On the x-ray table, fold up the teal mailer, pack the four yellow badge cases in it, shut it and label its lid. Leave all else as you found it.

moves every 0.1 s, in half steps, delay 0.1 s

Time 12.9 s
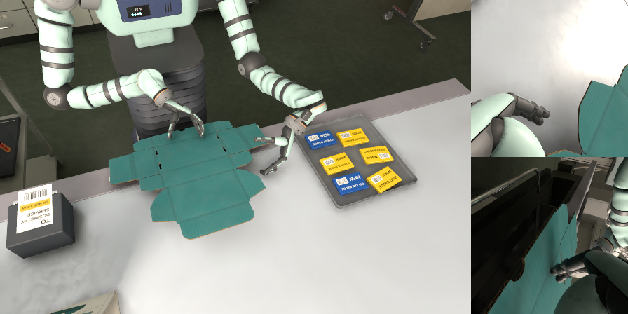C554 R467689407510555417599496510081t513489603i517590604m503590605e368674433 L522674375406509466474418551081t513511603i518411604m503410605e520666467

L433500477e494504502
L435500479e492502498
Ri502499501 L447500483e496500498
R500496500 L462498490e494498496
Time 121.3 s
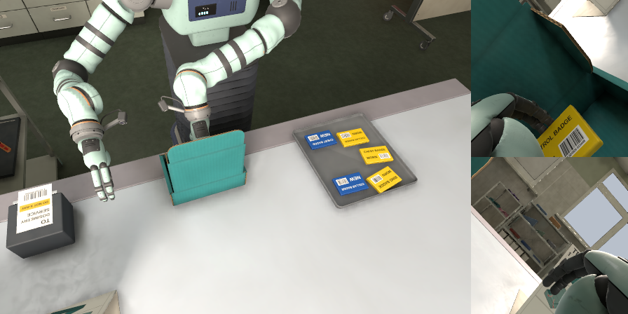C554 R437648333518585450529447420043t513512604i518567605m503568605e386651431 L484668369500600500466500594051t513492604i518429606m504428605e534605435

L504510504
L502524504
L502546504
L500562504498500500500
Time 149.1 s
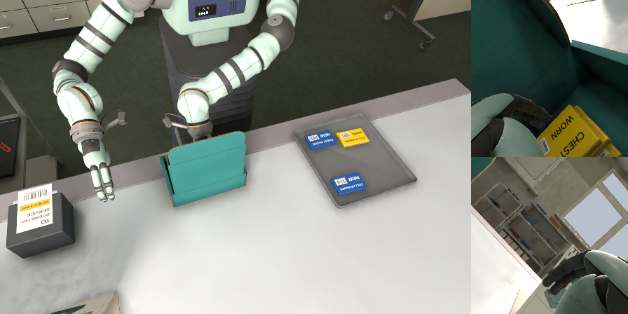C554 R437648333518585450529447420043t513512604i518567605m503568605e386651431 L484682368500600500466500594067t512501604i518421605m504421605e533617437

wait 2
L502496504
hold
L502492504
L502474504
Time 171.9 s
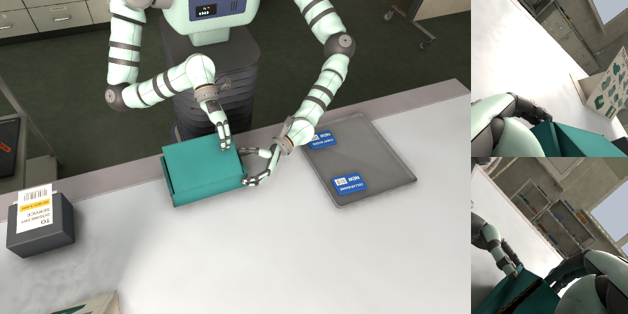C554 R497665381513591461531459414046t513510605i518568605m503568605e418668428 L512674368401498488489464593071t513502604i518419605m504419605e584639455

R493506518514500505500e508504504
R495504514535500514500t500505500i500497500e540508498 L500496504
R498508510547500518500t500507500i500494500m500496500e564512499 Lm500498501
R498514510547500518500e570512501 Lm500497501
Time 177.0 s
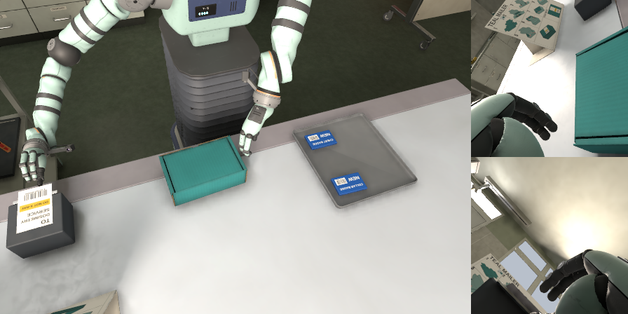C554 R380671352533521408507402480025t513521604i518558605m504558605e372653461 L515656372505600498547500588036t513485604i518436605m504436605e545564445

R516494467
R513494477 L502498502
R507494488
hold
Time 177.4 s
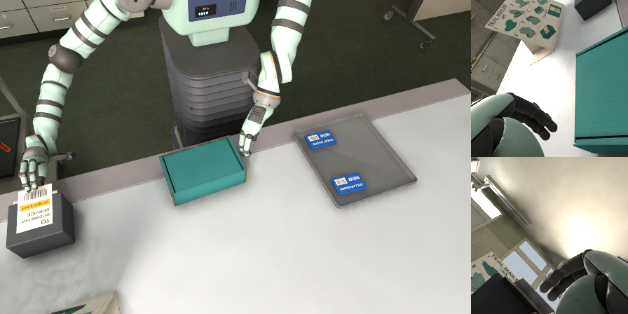C554 R383671345533521408507402480025t513521604i518558605m504558605e374654455 L515656372505600498547499588036t513485604i518436605m504436605e545564445

hold
Rt500502500i500498500m500498500
Rt500504500i500496500m500496500
Rm500496500
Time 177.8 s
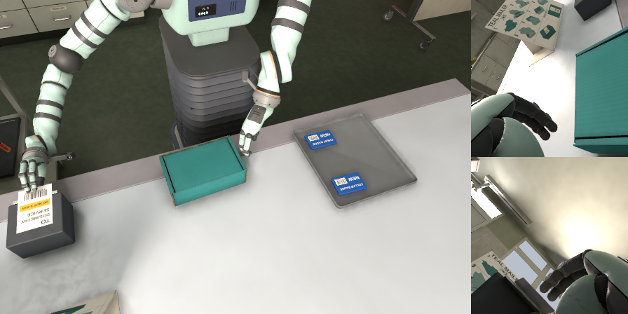C554 R383671345533521408507402480023t513522604i518557605m504557605e374654454 L515656372505600498547500588036t513485604i518436605m504436605e545564445

Rt500503500i500496500m500495500
Rt500503500i500496500m500495500
Rt500503500i500496500m500495500
Rt500503500i500496500m500495500
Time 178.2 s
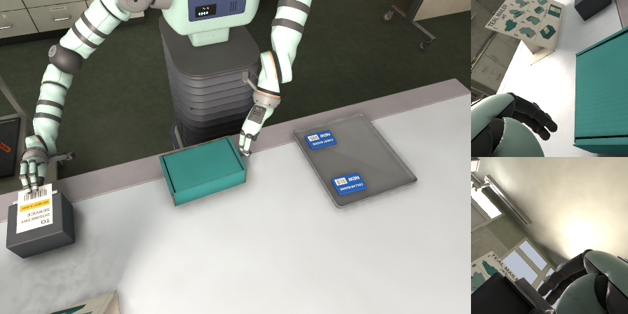C554 R383671345533521408507402480014t513526604i518552605m504551605e374654454 L515656372505600498547500588036t513485604i518436605m504436605e545564445

Rt500503500i500496500m500495500
Rt500503500i500495500m500495500
Rt500503500i500495500m500495500
Rt500503500i500495500m500496500
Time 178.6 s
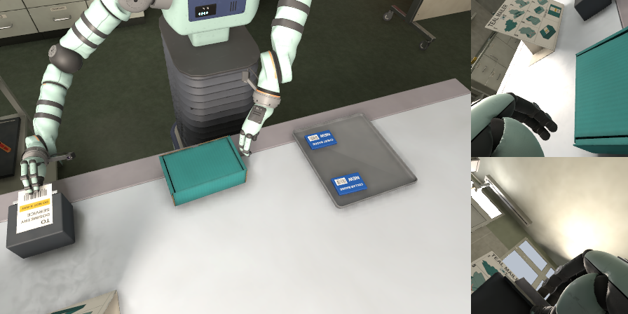C554 R383671345533521408507402480005t513529604i518547605m504546605e374654454 L515656372505600498547500588036t513485604i518436605m504436605e545564445

Rt500503501i500495500m500500499
Rt500504501m500501500
Rt500504500i500499499
Rt500502499i499497499m500499500
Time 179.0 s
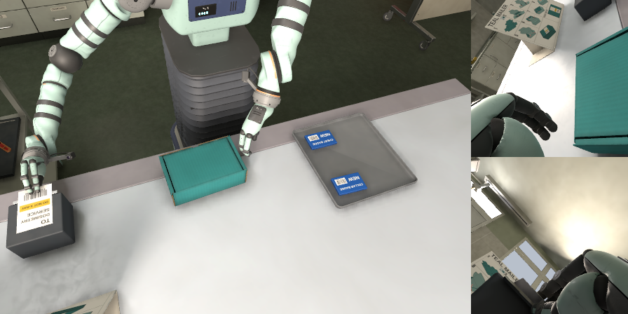C554 R383671345533521408507402480000t513533605i518544606m504545606e374654454 L515656372505600498547500588036t513485604i518436605m504436605e545564445

Rt500506497i499493497m500497498
Rt501512495i499491496m500495497
Rt501514495i499490496
R500492506498498500500t501514495m500497499
R497484512
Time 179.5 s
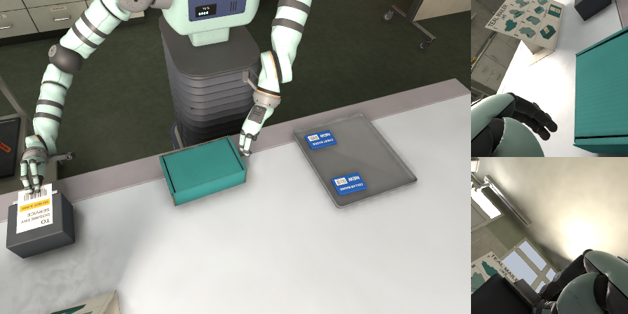C554 R383671345533521408507402481000t513533604i517542605m503543604e374654454 L515656372505600498547500588036t513485604i518436605m504436605e545564445

R497468518496500498500
R499454528
R506442534
R516436537500500502500t502514495
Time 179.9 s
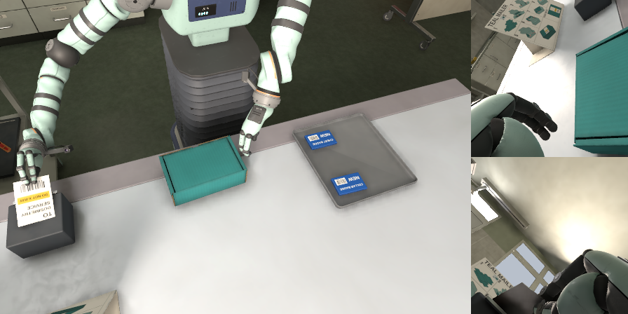C554 R383664349533519408506402482000t512533604i517540605m503543605e372652459 L515656372505600498547500588036t513485604i518436605m504436605e545564445

R534442536502500502500
R556454535502498500500
R582470534
R603486533
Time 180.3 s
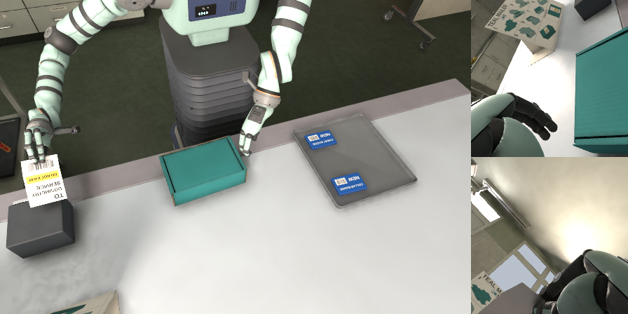C554 R392653357533521408507402480000t512533604i517540605m503543605e368649470 L515656372505600498547499588036t513485604i518436605m504436605e545564445

R613492533498496500500
R617494534
R619496532500496500500
R621496532
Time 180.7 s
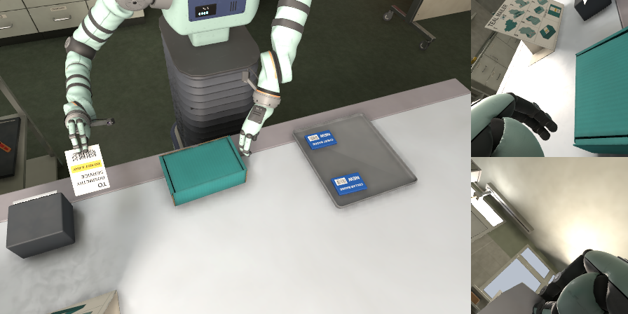C554 R417652364534521408507402481000t512533604i517540605m503543605e377661477 L515656372505600498547499588036t513485604i518436605m504436605e545564445

R621496532500496500500
R621494532
R621496532498496500500
R617500530t503514494i500494497
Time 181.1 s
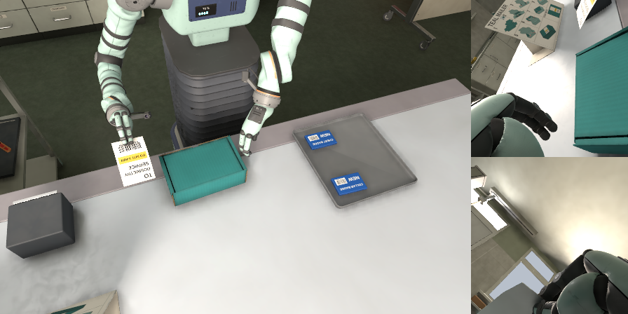C554 R443652370536521409507402481000t512533604i517540605m503543605e395675480 L515656372505600498547499588036t513485604i518436605m504436605e545564445

R611504525500496500500
R605506523
R599510521
R593510518
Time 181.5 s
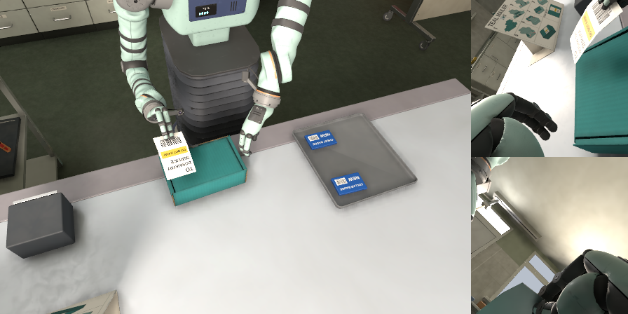C554 R466653375537520409507402481000t513533604i518540605m503543605e415682483 L515656372505600498547500588036t513485604i518436605m504436605e545564445

R575508516
R553504513
R528500507
hold
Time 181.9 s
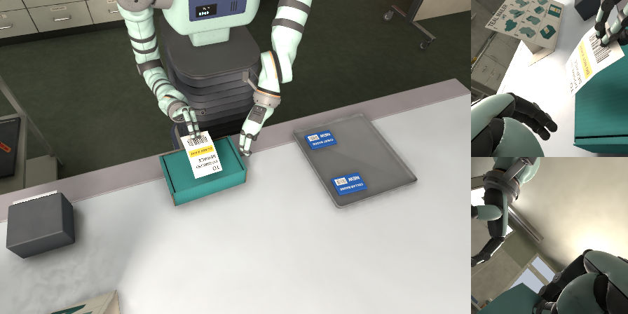C554 R481655378537520409507402481000t513533604i518540605m503543605e429684485 L515656372505600498547500588036t513485604i518436605m504436605e544564445

hold
R500498502
hold
hold
R504508504500504502500 L486502497500510500500
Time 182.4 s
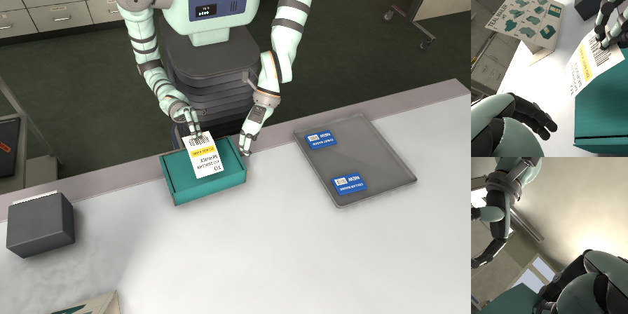C554 R481655378537520410508402481000t513533604i518540605m503543605e429684485 L515656372505600498547500588036t513485604i518436605m504436605e545564445

R506522506502510502500 L466510490500522500500
R508532506504512502500e523496519 L449518486500536500500
R506538508508512502500e517496519 L435522481500544500500
R501540512512508505500e509496520 L429524477498548502500
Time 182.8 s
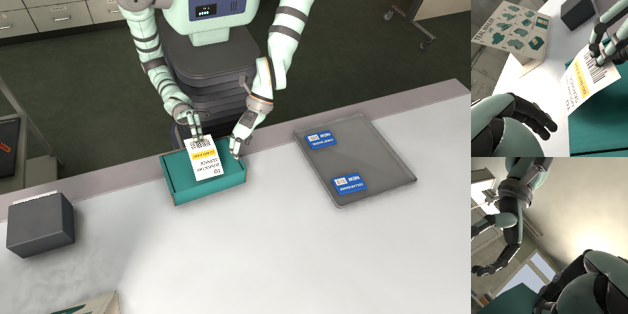C554 R482660378532522408508403479000t513533604i518540605m503543605e433683488 L508658370505600498560499580036t513485604i518436605m504436605e546571442

R497536512512502505500 L429524477498548502500
R498524510512500505500 L437524479498544502500
R498516508512500503500 L445526483500536502500
R500506506 L462528490500520502500
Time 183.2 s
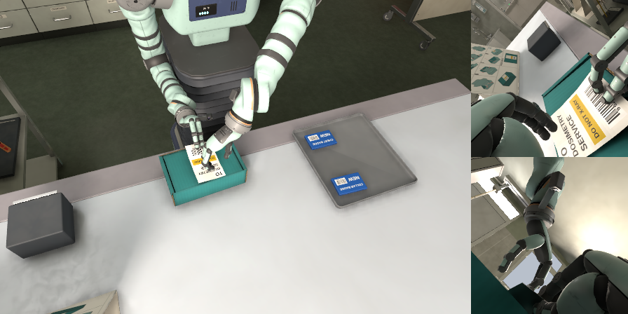C554 R482669380528531409510405470000t513533604i518540605m503543605e434683492 L493664364503600496584499554036t513485604i518436605m504436605e543590436

Rt504515495 L480528497
L492522500
L496514500498500500500
L498508502
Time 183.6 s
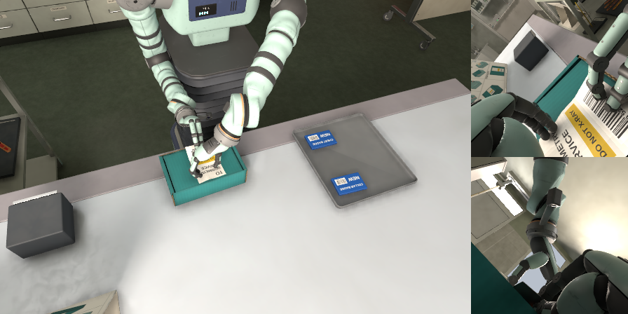C554 R482670381528534410510406467000t513533604i519540605m503543605e435682493 L487671362502600496589500546036t513485604i518437605m504437605e536603435

hold
hold
Rt502511496i499495498m500498499 Li500498501
R502496500t501504499i499498500m500499500e494502494 Lt500499501m499498501
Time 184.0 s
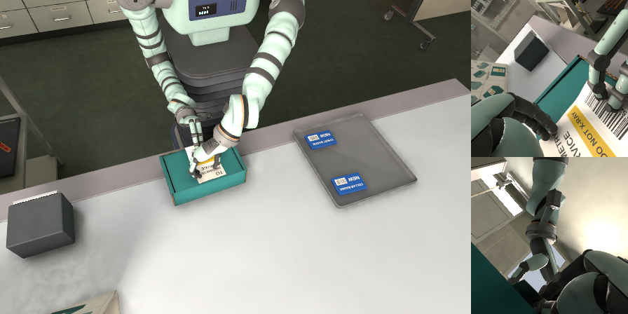C554 R482670381528534410510406467000t513533604i519541605m503543605e435682493 L487671362502600495589501546035t513485604i518438605m504437605e536603435

R502494500t500499500i500501500m500501500
R500492500t500498500i500501500m500501500 Li500497501
R500492500t500498500i500501501m500502500
R500492500t500497500i500502501m500503500 Li500497501
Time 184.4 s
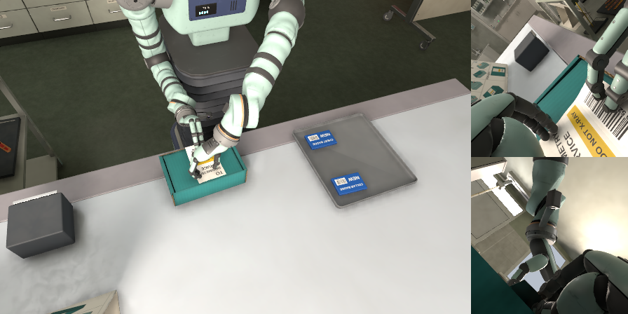C554 R482669381528534410510406467000t513532605i519542605m503544605e434682493 L487671362502600496589500546035t513485605i518438605m503437605e536603435

R500492500t500494500i500506501m500506500 Li500496501m500499501
R500492502t500490500i499509500m500508500e498502498
R500492502t500491499i499510500e496502498 Li500496500
Rt500493499i500510500 Lt500500499m501499500
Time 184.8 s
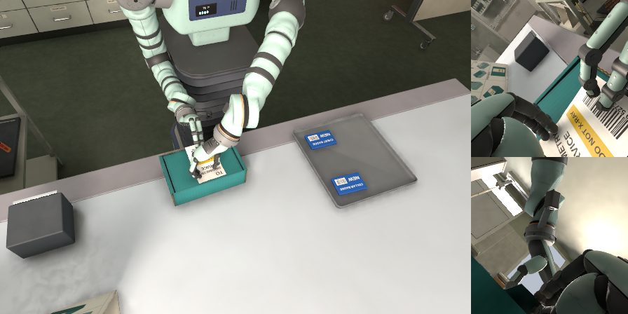C554 R482668381528534410510406467010t513525605i518546607m503549605e435682492 L487670362502600495589501546035t513485605i518438606m503436606e536603435

Ri500504499 Li500495500
Ri500501499 Lt500500499
Rt500495500
hold
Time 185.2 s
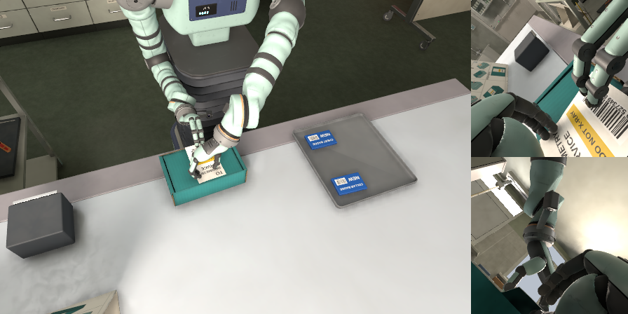C554 R482667380528534410510406468018t513523604i518554605m503553605e435683492 L487671362502600495589501546036t513485604i518437605m504436605e536603435

R497500512
R493500522t500494501 Lt500500501
R490498534
R484498539 Lt499500501
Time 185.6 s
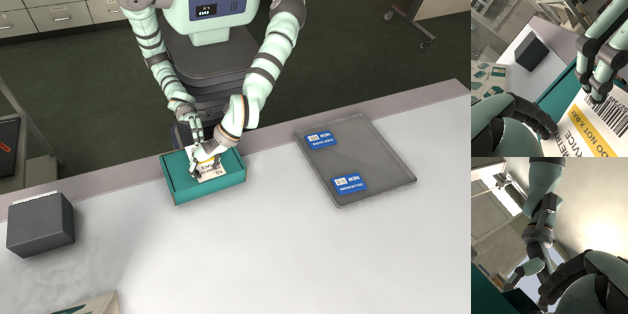C554 R481667382527534410510406468018t512523604i518554605m503553605e434682494 L487671362501600495589501546036t514485604i518436605m504437605e537603435

R470492537502500500500 Lm499499501
R457484524504500502500t500499501 L502506502t497500500
R433474511506500502500t500503500 L500494506i500499500
R416468500508500502500t500506500 L497482512t497501500
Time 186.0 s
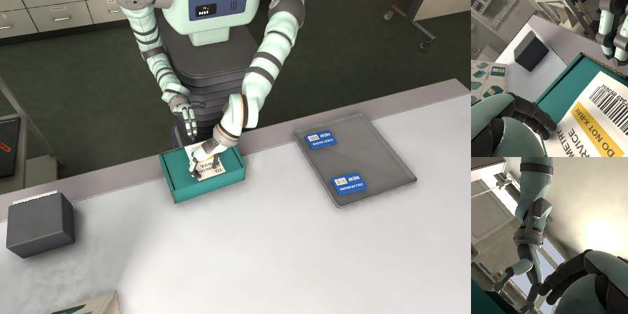C554 R475666389527536411511407466023t513518604i518554605m503553605e429680502 L487671362502600496589500546037t514484605i517434605m503436605e536603435

R408464500508500502500t500506500 L491482528t499501500i500502500
R408462500508500502500t500499500i500505500m500505500 L484490543t501501500i500503500m500501500
R408462496508502504500t500492500i500510500m500511500e470500491 L488508535t501500500m500501499
R408462490510502504500t500486500i500515500m500515500e463502478 L495522520
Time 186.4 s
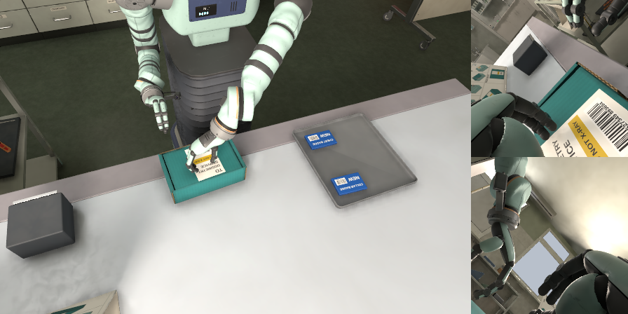C554 R455659389527542414513409460018t513523605i518554605m503554605e424678505 L485669367502600495589500546038t512485605i518435606m503435606e539594435

R411462480512502503500t500483500i500517500m500517501e446502463 L500518508
R415462474512502503500t500482500i500518500m500518500e422496456 L502506504
R431470477510502502500t500482500i500518500m500518500e422490460 L500494508
R451478484506502502500t500484499i500515499m500516500e437486473 L497482514
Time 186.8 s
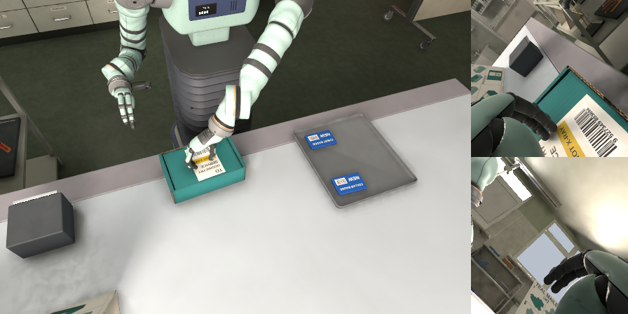C554 R435651385526550418515414452056t513506605i518574606m503574606e410678498 L484671369502600495589500546037t512485605i517436605m503436605e539595435

R474486493502502502500t500490498e469492487 L491480528
Re494498494 L486492541
L490510536
L495522518
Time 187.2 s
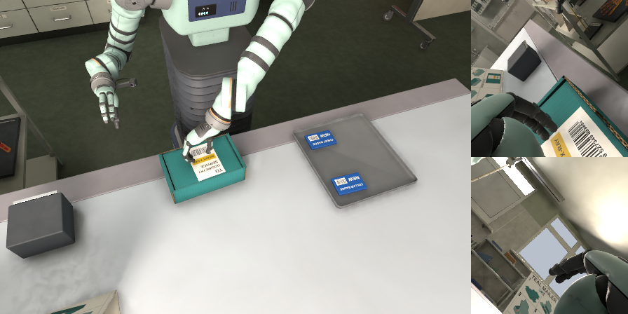C554 R428649383525553419516415449081t513491603i518588605m503589606e401675495 L482669375502600496589500546036t512485605i518436605m503436605e540588436

L498516506
L502506504
L502494504
L504478504t501503500i501496500m500497500
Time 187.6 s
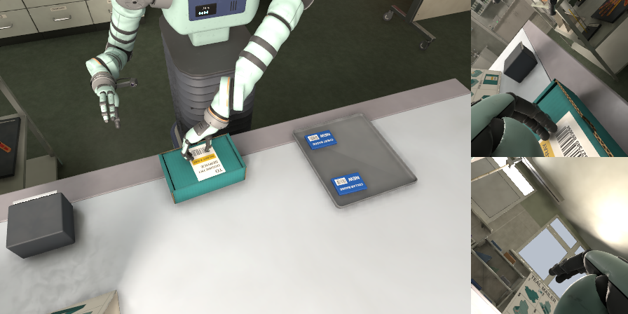C554 R429649383525553419516415450081t513490603i518588605m503589606e401676495 L481671377502600495589500546036t512485605i517437605m503436605e540589436

L522460507t501509500i500491500m500492500
L543452512t500514500i500486500m500487500
L571454519t500517500i500484500m500483500
L593460522t500518499i500487500m500482500
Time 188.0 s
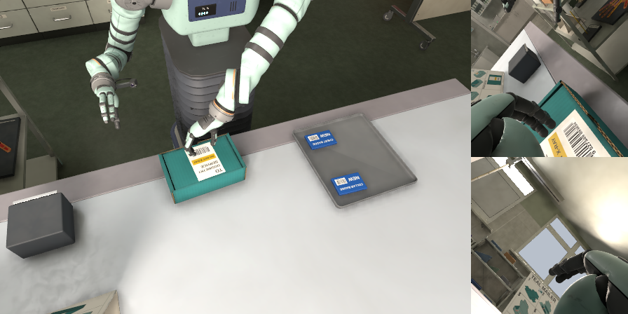C554 R428649383525553419516415450081t513490603i518588605m503589606e401676495 L486665378502600495589500546051t513492605i518428606m503429605e545582438

L603466523t500513498i500491499m500487500
L603466525i500493499
L603466525
L599466525
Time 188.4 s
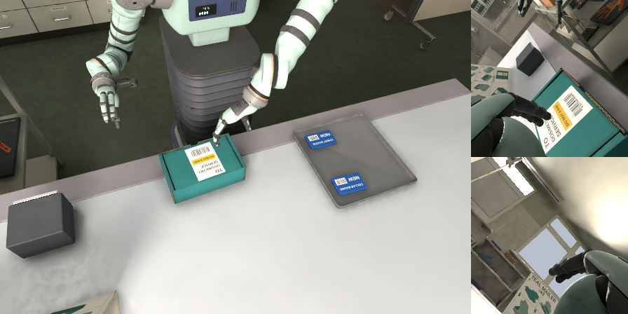C554 R429649383525553419516415450081t513490603i518588605m503589606e401676495 L507657382502600495589501546081t513510603i518413605m503411605e563573443

L581472520
L559480515
L532490508
L510496502
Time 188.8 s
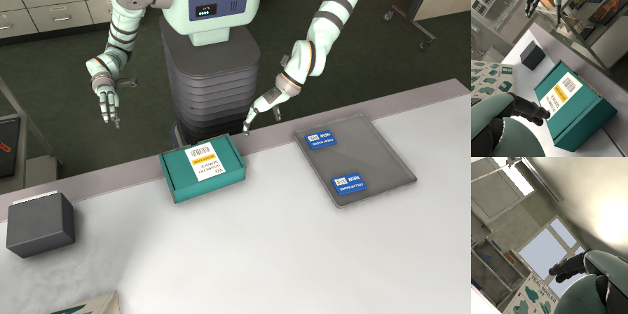C554 R429649383525553419516415450081t513490603i518588605m503589606e401675495 L524651387502600495589500546081t513511603i518412605m503411605e577569451

hold
hold
hold
hold
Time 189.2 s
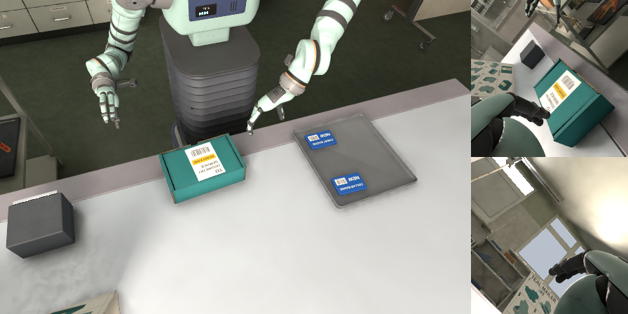C554 R429649383525553419516415449081t513490603i518588605m503589606e401676495 L526651387502600496589500546081t513511603i518412605m503411605e577569451

hold
hold
hold
hold
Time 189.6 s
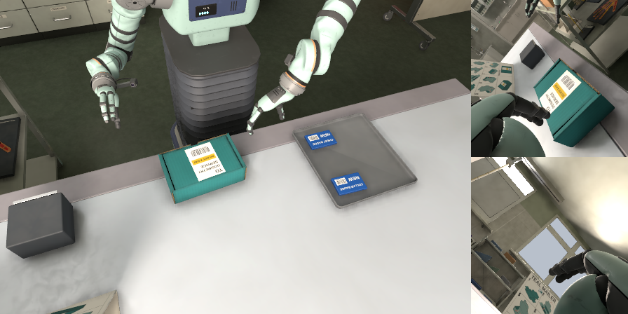C554 R429649383525553419516415449081t513490603i518588605m503589606e401676495 L526651387502600496589500546081t513511603i518412605m503411605e577569451

hold
hold
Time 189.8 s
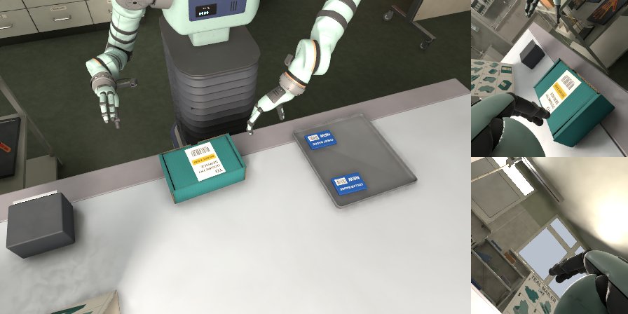C554 R429649383525553419516415449081t513490603i518588605m503589606e401676495 L526651387502600496589500546081t513511603i518412605m503411605e577569451

hold
hold
hold
hold
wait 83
done
